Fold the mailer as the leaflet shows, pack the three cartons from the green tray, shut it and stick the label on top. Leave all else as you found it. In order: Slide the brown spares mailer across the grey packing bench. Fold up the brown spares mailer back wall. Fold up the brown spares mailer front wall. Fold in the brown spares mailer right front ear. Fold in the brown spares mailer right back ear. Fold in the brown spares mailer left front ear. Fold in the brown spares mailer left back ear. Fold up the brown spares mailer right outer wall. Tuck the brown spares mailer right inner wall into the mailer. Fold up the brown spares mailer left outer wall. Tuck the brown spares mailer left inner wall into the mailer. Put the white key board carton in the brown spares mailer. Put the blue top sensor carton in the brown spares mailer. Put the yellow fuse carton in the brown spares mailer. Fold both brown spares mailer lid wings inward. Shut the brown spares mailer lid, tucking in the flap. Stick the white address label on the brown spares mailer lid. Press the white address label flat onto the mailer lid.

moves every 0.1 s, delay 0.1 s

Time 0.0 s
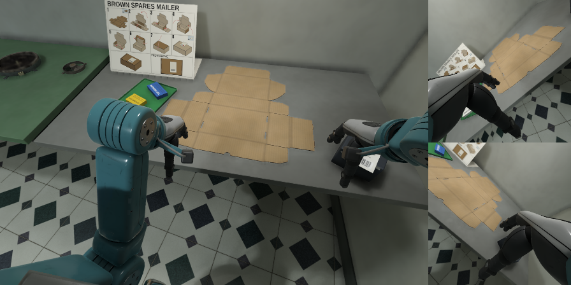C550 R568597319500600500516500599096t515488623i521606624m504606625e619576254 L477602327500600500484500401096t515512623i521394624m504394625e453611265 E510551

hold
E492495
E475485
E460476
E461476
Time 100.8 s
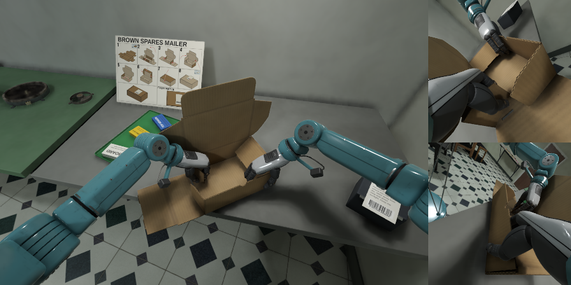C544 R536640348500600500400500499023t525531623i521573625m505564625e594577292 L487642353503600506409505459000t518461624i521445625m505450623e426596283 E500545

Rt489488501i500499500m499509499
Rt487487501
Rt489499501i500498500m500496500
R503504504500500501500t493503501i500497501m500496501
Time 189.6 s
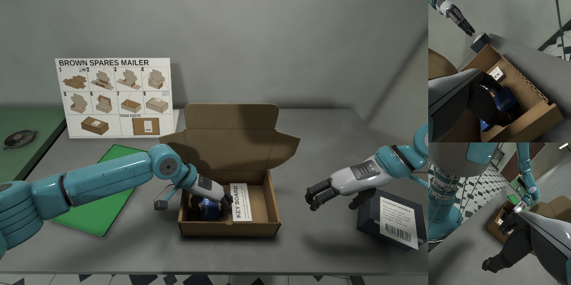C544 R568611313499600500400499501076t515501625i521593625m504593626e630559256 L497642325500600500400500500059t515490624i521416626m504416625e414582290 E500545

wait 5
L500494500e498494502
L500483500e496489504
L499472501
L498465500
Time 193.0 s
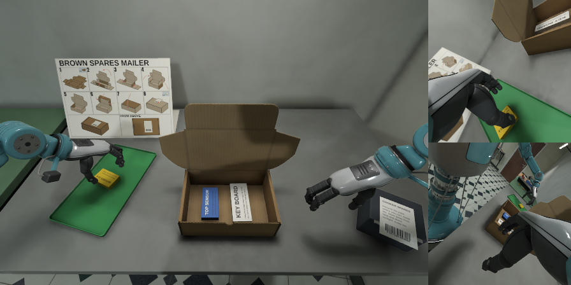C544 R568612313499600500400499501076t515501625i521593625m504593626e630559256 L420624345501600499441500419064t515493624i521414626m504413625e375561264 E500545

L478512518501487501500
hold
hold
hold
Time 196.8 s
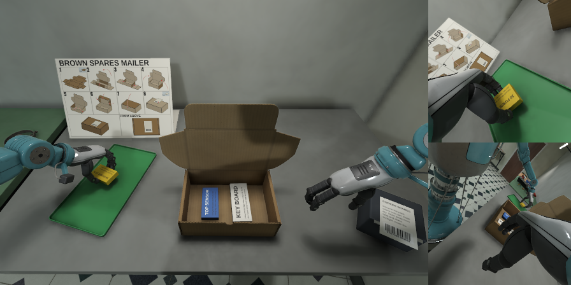C544 R568612313499600500400499501076t515501625i521593625m504593626e630559256 L413633351500600500453500412044t515484624i521425625m504425625e377565266 E500545

L530474477499522500500
L533476475500524500500
L534477473500525500500
L534476473499525500500
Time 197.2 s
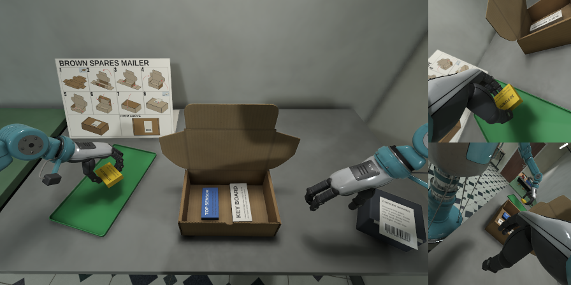C544 R568612313499600500400499501076t515501625i521593625m504593626e630559256 L426623341499600500427500432044t515484624i521425625m504425625e375562264 E500545

L534476474499524499500
L536479476500523499500
L541487484500518500500
L546495494499513500500
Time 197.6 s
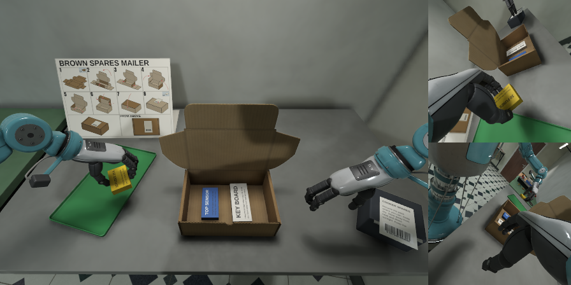C544 R568612313500600500400500501076t515501625i521593625m504593626e630559256 L441614332499600501409500458044t515484624i521425625m504425625e376561267 E500545

L550500499499510500500e521508529
L550500500500509499500e523506529
L549499499500509499500
L549500498500508500500
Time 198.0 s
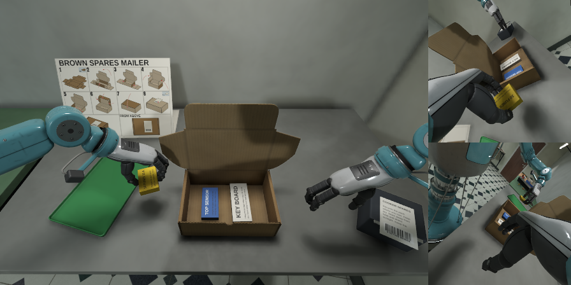C544 R568611313500600500400500501076t515501625i521593625m504593626e630559256 L462614332500600500404500471044t515484624i521425625m504425625e386564279 E500545

L549500498500508500500
L550500499500509500500
L549500499500509500500
L549500499500509500500
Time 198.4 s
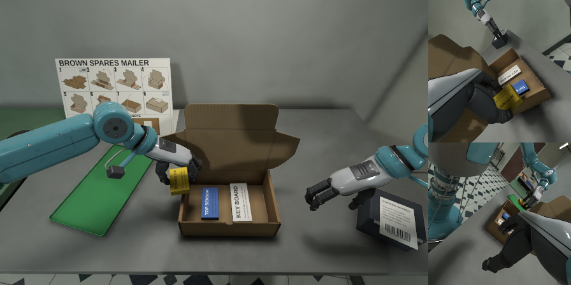C544 R568611313500600500400500501076t515501625i521593625m504593626e630559256 L482614331499600500401499483044t515484624i521425625m504425625e399567290 E500545

L549499499500509499500
L549500498500509499500e540500519
L549501498501509500500
L549502499501508500500
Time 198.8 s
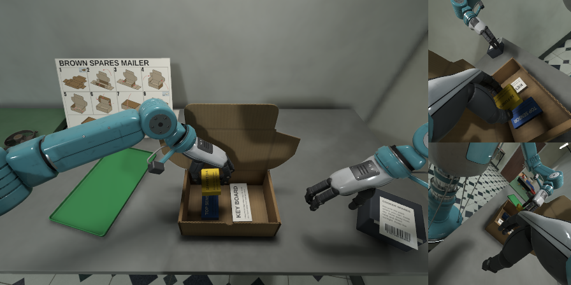C544 R568612313500600500400500501076t515501625i521593625m504593626e630559256 L503614331500600500400499496044t515484624i521425625m504425625e417568298 E500545

L547508499
L542514499
L526512499
L510505500
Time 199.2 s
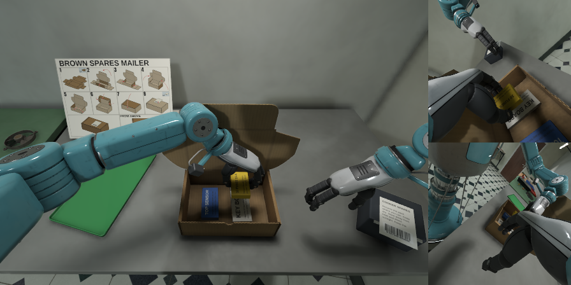C544 R568612313500600500400500501076t515501625i521593625m504593626e630559256 L519619331499600500400499500044t515484624i521425625m504425625e432570301 E500545

hold
hold
hold
L500517500
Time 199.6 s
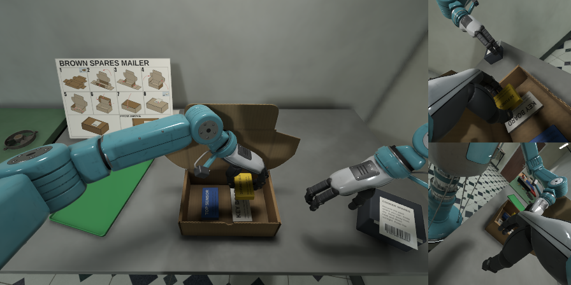C544 R568612313499600500400499501076t515501625i521593625m504593626e630559256 L520619331500600500400500500044t515484624i521425625m504425625e432571301 E500545

L500534501m501504499
L500540500
L500534501
L500526500
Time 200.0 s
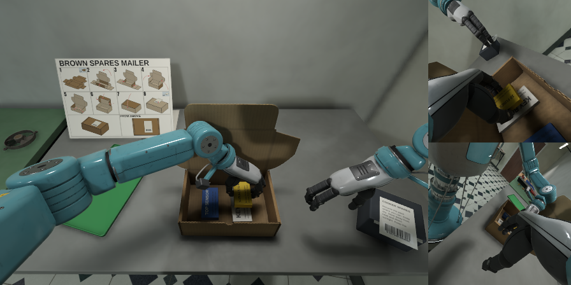C544 R568612313500600500400500501076t515501625i521593625m504593626e630559256 L520633331500600500400500500044t515484624i521425625m505425625e435577298 E500545

L500518500
L500509500
hold
L499500500
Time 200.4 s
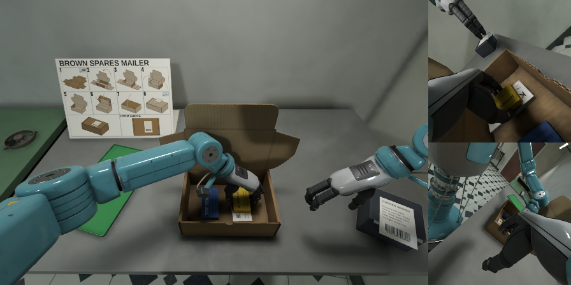C544 R568612313500600500400500501076t515501625i521593625m504593626e630559256 L520638331500600500400500500044t515484624i522425625m505425625e436580297 E500545

hold
hold
hold
Lt500494499i499503500m500503499
Lt500498500i500501500m500501500
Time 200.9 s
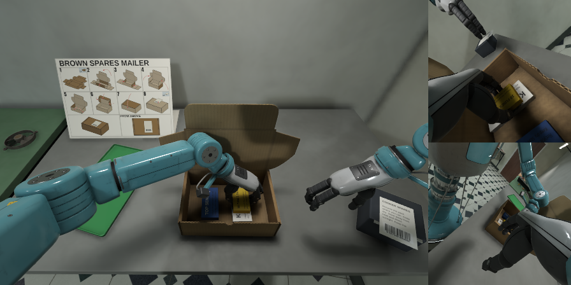C544 R568612313499600500400499501076t515501625i521593625m504593626e630559256 L519638331500600500400500500044t515484624i521425625m505425625e435580297 E500545

Lt500501500i500499500m500499500
Lt500501500i500499500m500498500
Lt500502500i500498500m500498500
Lt500502500i500498500m500497500
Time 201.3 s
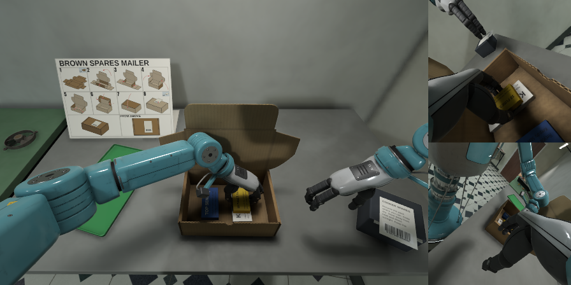C544 R568612313499600500400499501076t515501625i521593625m504593626e630559256 L519638331500600500400500500048t515486624i521424625m505423625e435580297 E500545

Lt500505500i500494500m500493500
Lt500503500m500494500
hold
Li500498500
